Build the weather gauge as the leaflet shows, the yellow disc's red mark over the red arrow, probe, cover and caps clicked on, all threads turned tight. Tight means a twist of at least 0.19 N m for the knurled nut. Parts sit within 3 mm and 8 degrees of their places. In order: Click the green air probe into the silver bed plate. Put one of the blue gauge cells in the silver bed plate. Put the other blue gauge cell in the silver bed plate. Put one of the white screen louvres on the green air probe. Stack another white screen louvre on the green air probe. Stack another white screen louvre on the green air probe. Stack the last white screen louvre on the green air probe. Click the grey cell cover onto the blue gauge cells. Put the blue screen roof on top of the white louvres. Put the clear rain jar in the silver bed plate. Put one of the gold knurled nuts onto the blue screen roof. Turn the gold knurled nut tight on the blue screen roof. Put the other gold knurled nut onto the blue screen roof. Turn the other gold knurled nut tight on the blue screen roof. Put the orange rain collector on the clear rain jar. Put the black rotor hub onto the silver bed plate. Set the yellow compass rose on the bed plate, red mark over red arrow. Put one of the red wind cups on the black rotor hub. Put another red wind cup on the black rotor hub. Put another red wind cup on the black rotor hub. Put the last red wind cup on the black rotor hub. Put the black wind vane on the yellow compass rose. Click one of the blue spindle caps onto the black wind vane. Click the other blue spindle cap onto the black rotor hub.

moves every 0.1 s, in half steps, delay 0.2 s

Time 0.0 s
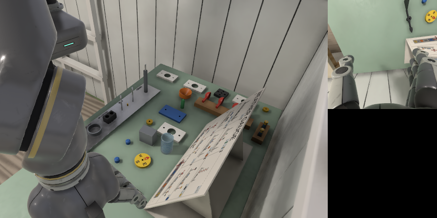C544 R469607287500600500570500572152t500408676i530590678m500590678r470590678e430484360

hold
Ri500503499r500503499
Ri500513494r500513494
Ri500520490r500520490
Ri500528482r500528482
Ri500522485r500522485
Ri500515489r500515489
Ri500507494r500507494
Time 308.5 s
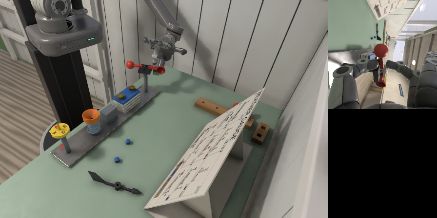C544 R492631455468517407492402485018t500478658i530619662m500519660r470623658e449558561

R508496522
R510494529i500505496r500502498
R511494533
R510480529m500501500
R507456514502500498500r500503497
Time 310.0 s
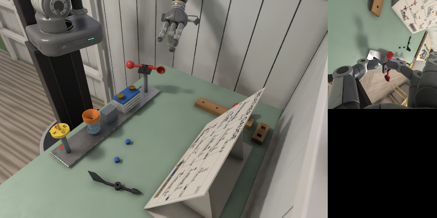C544 R511620473488580441482440422019t500478658i530623659m500520660r470622659e439513535

R539504517557490492500
R530504513544492493500
R523506509534494495500
R511504506521498498500
hold
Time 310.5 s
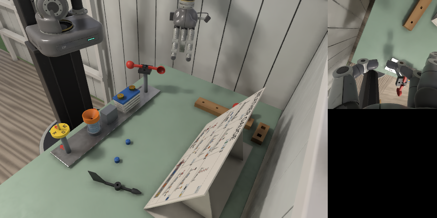C544 R523622479499600491488491401019t500478658i530623659m500520660r470622659e441505511

hold
hold
hold
hold
R500502500
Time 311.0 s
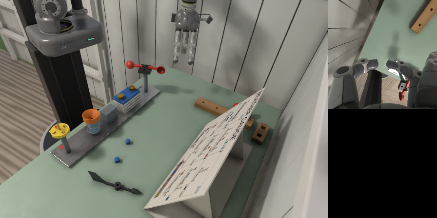C544 R525622480500600500489500401019t500478658i530623659m500520660r470622659e443505507

hold
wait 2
R498500500
B500500495
B500500485
B500500474
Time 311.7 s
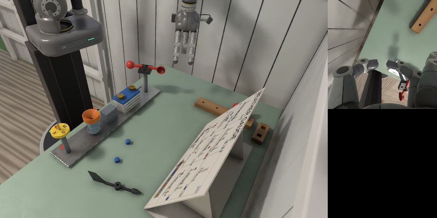C544 R525623480500600500489500401019t500478658i530623659m500520660r470622659e443505507

R499500496 B500500464
B500500454
B500500445
R500500498 B500500438
B500500432
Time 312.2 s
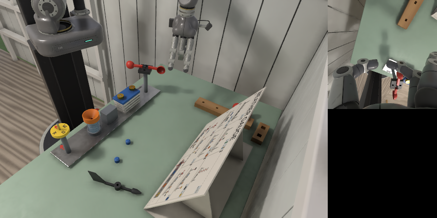C544 R521623463500600500478500402019t500478658i530623659m500520660r470622659e443505499

R498500498 B500500428
B500500425
B499500423
B499500424
B500500426
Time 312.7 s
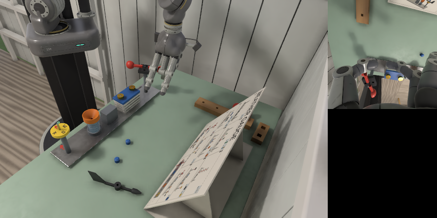C544 R505623425500600500453500412019t500478658i530623659m500520660r470622659e440505481

B500500430
R500500500 B500500435
B500500441
B500500449
B500500459
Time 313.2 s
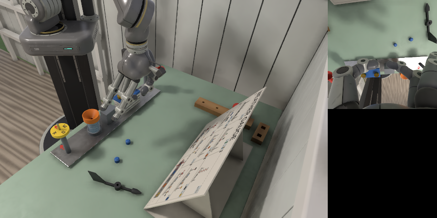C544 R478623392500600501431500428019t500478658i530623659m500520660r470622659e431505464

R502500502 B500500469
B500500479
B500500490
R502500502 B502500502
B508500514
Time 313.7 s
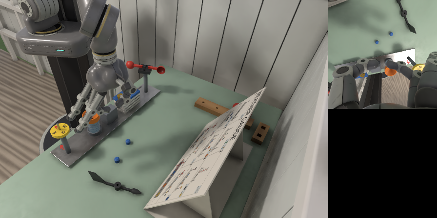C544 R461623378500600500421500439019t500478658i530623659m500520660r470622659e425505456

B515500526
R500500498 B522501538
R502500500 B529501549
B535502557
R500500498500498500500 B539502565
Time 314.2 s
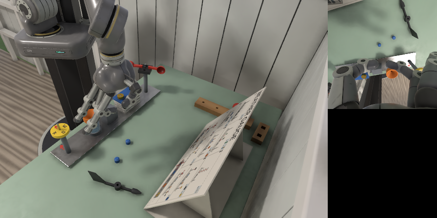C544 R469623378500600500425500434019t500478658i530623659m500520660r470622659e428505454

R502500500 B542503570
B545503574
B546503575
B546503575
B545503574
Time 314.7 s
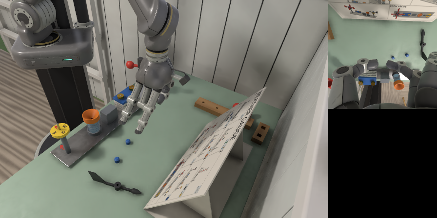C544 R499623385500600500445500417019t500478658i530623659m500520660r470622659e439505447

B543503570
B539503564
B535502556
B529502546
R498500498 B523501537
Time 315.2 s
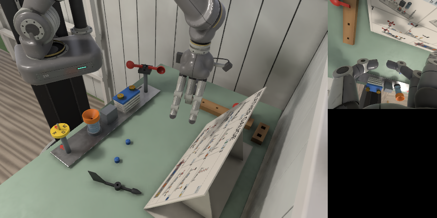C544 R528623399500600500470500405019t500478658i530623659m500520660r470622659e454505442

B516501525
R498498498 B509501514
R498498498500502500500
hold
hold
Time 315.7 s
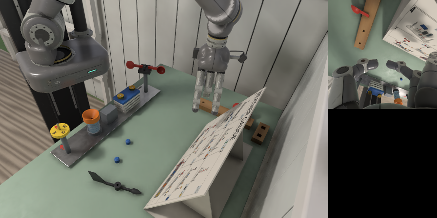C544 R540623407500600500482500402019t500478658i530623659m500520660r470622659e461505441

hold
R511506504500518500500 B500500500
R525512509500538500500
R539520517500556500500
R547522520500570500500
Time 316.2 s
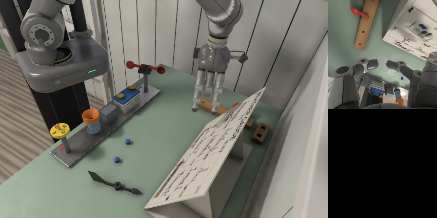C544 R541623407500600500475500403019t500478658i530623659m500520660r470622659e462506442

R551524521500576500500
R553526520498580500500
R553528520498580498500
R553526521500580498500
R551524521500578498500
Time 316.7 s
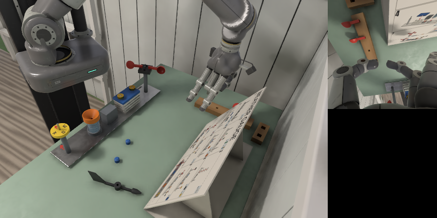C544 R554629413499600500420499440019t500478658i530623659m500520660r470622659e473518450

R551526519498578500500
R553530521498580500500
R553536521500578498500
R545546518500568498500
R536554512500558498500
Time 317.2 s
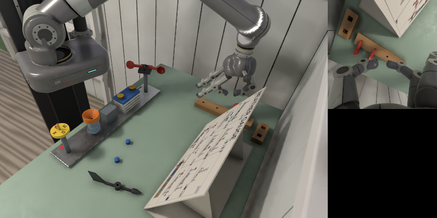C544 R568637419499600500401499514019t500478658i530623659m500520660r470622659e484537457

R523552507500536498500
R508544502500512498500
R500526500
R498508498498500498500
hold
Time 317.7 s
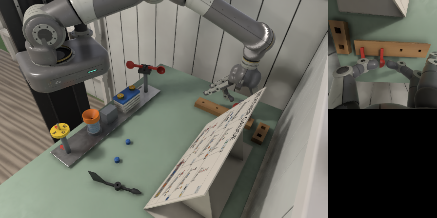C544 R577651422499600500416499555019t500478658i530623659m500520660r470622659e490552458

R500498500
hold
hold
R500498500
hold
R500498500
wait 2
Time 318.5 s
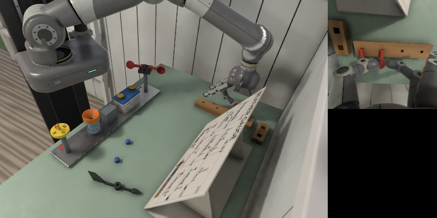C544 R577651422500600500416500555019t500478658i530623659m500520660r470622659e490552459

R500510500
R500522500
R500532500
R500534500
R498528500
R498522500t500504500i500502498m500496500r500502498
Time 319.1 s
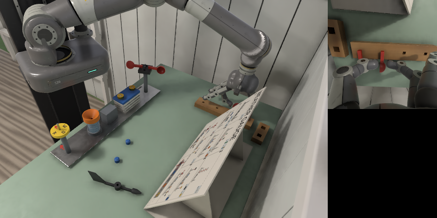C544 R577657422500600500416500555019t500478658i530623659m500520660r470622659e491555459

R500516500t500505500m500495500
R500510500m500495500
Rt500501499i500502498m500497498
Rt500504498i500499501m500493497r500500499
Rt500507496i500495504m500489494r500496503
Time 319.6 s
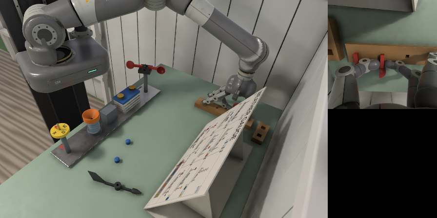C544 R577661422500600500416500555010t500482658i530622659m500516660r470621660e492558459

R500500498i500492506m500489495r500493505
Rt500507497i500491507m500490495r500494505
Rt500507497r500496503
Ri500492506
R500502500500498498500t500507497m500490495r500498501
